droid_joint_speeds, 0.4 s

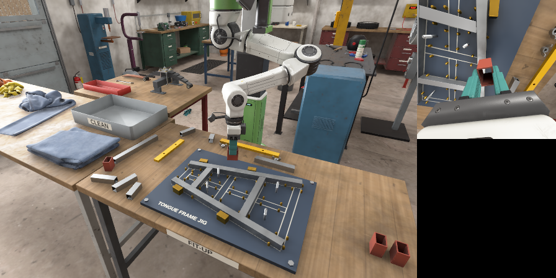R joints -92 82 121 137 119 77 14, 623 180 127, 0 0 -100, -91 -41 0, 30. Torso joints 540. Base. Camera 1398 492 658, -76 -42 -50, -47 88 -1

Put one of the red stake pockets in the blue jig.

[-0.26, 0.13, 0.14, -0.24, -0.04, -0.30, 0.91, 1.00, -0.002, 0.000, 0.000, 0.000]
